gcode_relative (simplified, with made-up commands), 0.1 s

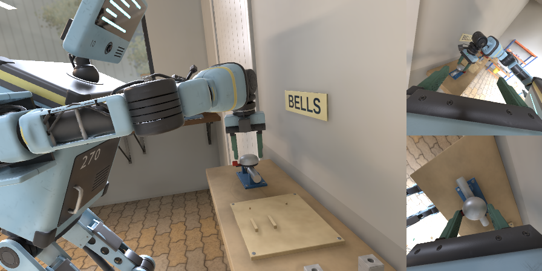R 569 17 82, 0 0 -100, 100 -5 0, 59. L 402 256 267, 51 -84 -19, -76 -55 35, 110. Base. Camera 558 -683 315, -16 96 -23, 98 13 -13

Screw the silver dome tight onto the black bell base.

T1 G91 G1 X0.0 Y-0.1 Z-0.3 A0.0 B0.0 C11.0 S59.4
